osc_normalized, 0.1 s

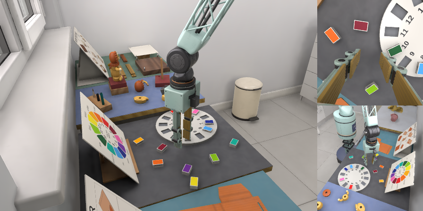R 566 -577 73, 0 -2 -100, -82 -58 1, 55. Base. Camera 854 113 664, -24 -83 -50, -95 30 -6

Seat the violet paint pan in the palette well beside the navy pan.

[0.032, 0.136, -0.001, 0.000, 0.007, 0.057, 0.38, 0.000, 0.000, 0.000]
